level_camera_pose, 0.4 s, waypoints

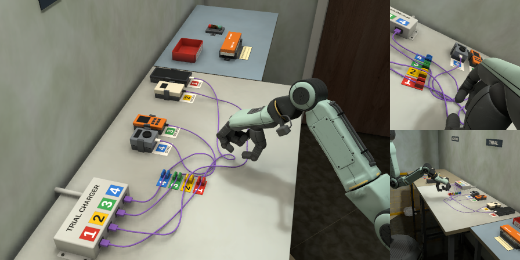R 120 702 778, -13 99 -7, -86 -7 51, 11, tips 23 35 129, 23 78 130, 8 53 89, -13 48 79. Base. Camera 1620, 0 62 78, 100 -1 0
R530676444487599493414493551011t500500500i500500500m500500500r500500500 B500500500

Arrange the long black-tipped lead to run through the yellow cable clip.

R513678435488599492410493544009t499502499i500497499
